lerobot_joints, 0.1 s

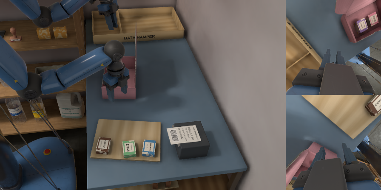R joints -4 14 98 2 -111 64, 512 -176 106, 1 4 -100, -86 -51 -3, 58. L joints 10 22 97 15 -112 -56, 573 251 174, 15 -21 -97, -79 -61 1, 22. Torso joints 804. Base. Camera 388 -1003 902, 19 69 -69, 97 -25 2
{"right_j1.pos": -4.2, "right_j2.pos": 13.6, "right_j3.pos": 98.4, "right_j4.pos": 2.1, "right_j5.pos": -111.1, "right_j6.pos": 64.1, "right_grip.pos": 62, "left_j1.pos": 10.1, "left_j2.pos": 22.3, "left_j3.pos": 97.0, "left_j4.pos": 14.5, "left_j5.pos": -112.1, "left_j6.pos": -55.8, "left_grip.pos": 23, "t1.pos": 804.1, "forward.pos": 0.0, "left.pos": 0.0, "turn_left.pos": 0.0}

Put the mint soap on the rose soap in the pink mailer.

{"right_j1.pos": 2.1, "right_j2.pos": 13.1, "right_j3.pos": 98.0, "right_j4.pos": 1.4, "right_j5.pos": -110.6, "right_j6.pos": 66.0, "right_grip.pos": 62, "left_j1.pos": 10.1, "left_j2.pos": 22.3, "left_j3.pos": 97.0, "left_j4.pos": 14.5, "left_j5.pos": -112.1, "left_j6.pos": -55.8, "left_grip.pos": 23, "t1.pos": 804.1, "forward.pos": 0.1, "left.pos": 0.1, "turn_left.pos": 0.0}
